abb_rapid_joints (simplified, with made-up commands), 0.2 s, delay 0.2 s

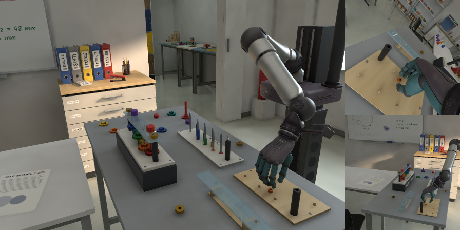R joints -19 70 50 79 78 -54 -83, 532 431 47, 0 -1 -100, 99 16 0, 24, tips 15 27 124, 21 66 126, 4 66 125, -13 67 121, -28 69 110. Torso joints 753. Base. Camera 1109 955 532, -39 -86 -34, -91 42 -4
MoveAbsJ [-18.6,69.6,49.7,78.9,78.0,-54.3,-83.0], v10, fine, tool0;
g_MoveTo 24.3;
Set_thumb [15.0,27.2,124.1];
Set_index [20.7,66.5,125.7];
Set_middle [4.2,66.5,125.3];
Set_ring [-12.9,66.9,121.1];
Set_little [-28.0,69.2,109.5];
Set_torso [753.4];
Set_base [0.0,0.0,0.0];

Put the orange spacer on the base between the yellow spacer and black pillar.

MoveAbsJ [-18.3,71.1,48.8,77.7,77.1,-53.1,-83.2], v50, fine, tool0;
g_MoveTo 24.8;
Set_thumb [15.1,26.6,124.9];
Set_ring [-12.8,66.9,121.1];
Set_little [-28.0,69.3,109.5];
Set_base [0.0,0.1,0.0];
